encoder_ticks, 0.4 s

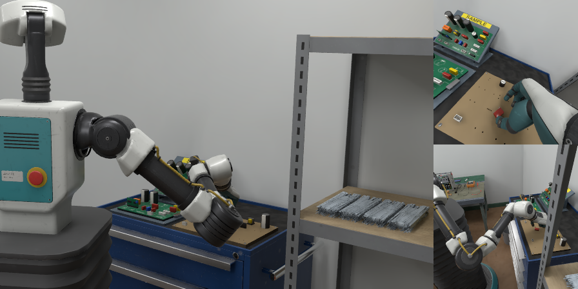R joints -3 51 115 34 -64 56, 467 -402 52, 17 28 -95, 88 -47 2, 24, tips 15 20 125, 15 74 126, 6 44 74, -10 40 66, -21 39 59. Torso joints 452. Base. Camera -1264 -537 590, 98 8 -18, 8 -100 3
2012,2631,3360,2439,1315,2687,24,15,20,125,15,74,126,6,44,74,-10,40,66,-21,39,59,452,0,0,2048

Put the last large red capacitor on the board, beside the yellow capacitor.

1930,2609,3384,2277,1386,3006,24,15,20,125,15,74,126,6,44,74,-10,40,66,-21,39,59,452,0,0,2048
